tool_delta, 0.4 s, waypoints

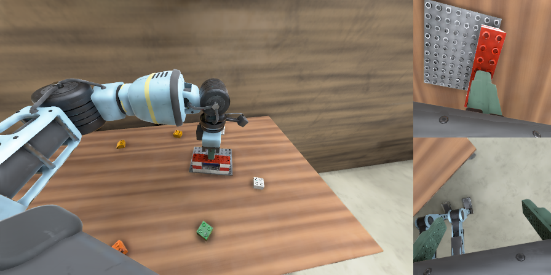R 405 255 -6, 1 100 1, 93 0 -36, 110. L 16 369 324, -1 100 0, -9 0 -100, 0. Base. Head 21 42. Camera 456, 0 67 74, 100 0 0

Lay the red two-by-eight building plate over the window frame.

R503500500500500500500 L500500496500500500501 B500500500
